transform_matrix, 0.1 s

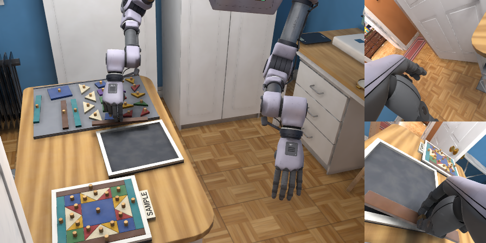R 325 -415 69, 1 0 -100, 97 23 1, 4, tips 15 37 124, 21 58 126, 5 54 125, -12 41 60, -27 38 54. L 594 186 104, 0 0 -100, -100 0 0, 96, tips 15 12 123, 26 -105 124, 5 -106 125, -16 -106 122, -40 -102 103. Base. Camera 1490 77 894, -81 -17 -56, -21 98 1
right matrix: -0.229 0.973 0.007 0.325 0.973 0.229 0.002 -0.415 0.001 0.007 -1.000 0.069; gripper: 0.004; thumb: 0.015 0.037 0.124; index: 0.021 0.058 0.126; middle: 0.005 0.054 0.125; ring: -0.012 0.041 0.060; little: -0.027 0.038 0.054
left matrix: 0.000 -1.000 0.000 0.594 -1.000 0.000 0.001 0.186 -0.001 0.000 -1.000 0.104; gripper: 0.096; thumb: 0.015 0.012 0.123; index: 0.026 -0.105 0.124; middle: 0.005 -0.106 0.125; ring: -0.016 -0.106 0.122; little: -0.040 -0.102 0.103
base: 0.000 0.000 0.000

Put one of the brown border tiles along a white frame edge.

right matrix: -0.350 0.937 0.008 0.329 0.937 0.350 0.012 -0.388 0.008 0.011 -1.000 0.067; gripper: 0.000; thumb: 0.015 0.043 0.123; index: 0.021 0.052 0.124; middle: 0.005 0.053 0.124
left matrix: 0.000 -1.000 0.000 0.594 -1.000 0.000 0.000 0.186 0.000 0.000 -1.000 0.104
